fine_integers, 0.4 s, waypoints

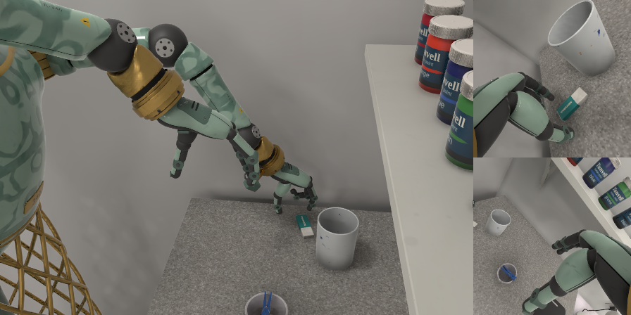R 419 -33 319, 0 0 -100, 100 0 0, 81, tips 13 -10 103, 18 89 104, 3 90 105. L 530 218 48, -1 1 -100, -97 -22 0, 34, tips 13 -7 105, 13 -70 105, 5 -37 62. Camera 517 -499 669, -12 81 -57, 99 11 -4
41868,-3251,31868,22215,22204,-36,8060,1260,-1032,10331,1784,8896,10429,338,8961,10529,53026,21804,4796,-24528,19540,191,3397,1286,-712,10484,1281,-7049,10535,489,-3690,6233

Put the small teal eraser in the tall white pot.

41880,-3300,31846,22216,22200,-20,8060,1258,-1031,10331,1784,8896,10429,337,8961,10529,53600,22069,4796,-24786,19753,-630,3434,1288,-723,10485,1211,-7049,10559,491,-3691,6244
